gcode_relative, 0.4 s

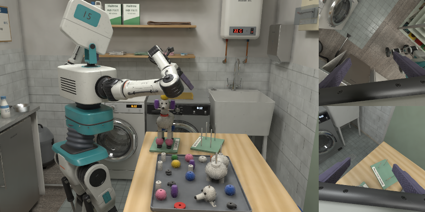R 454 -318 338, 70 -12 -70, -17 -99 -1, 128. L 350 476 437, 0 0 -100, 0 -100 0, 128. Base. Camera -689 -1346 621, 66 71 -25, 73 -68 1

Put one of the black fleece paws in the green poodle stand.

T1 G91 G1 X-54.3 Y-89.6 Z-54.8 A1.8 B10.7 C-16.6 S128.0
